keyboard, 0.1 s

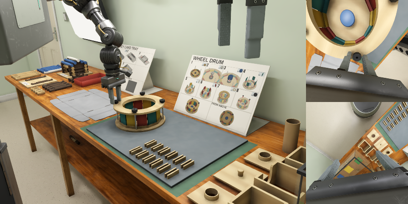R 135 80 464, 0 100 0, -10 0 99, 110. L -202 435 1206, 0 100 0, -60 0 -80, 34. Base. Camera 552, -2 35 94, 100 6 0

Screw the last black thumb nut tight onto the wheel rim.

L> q12
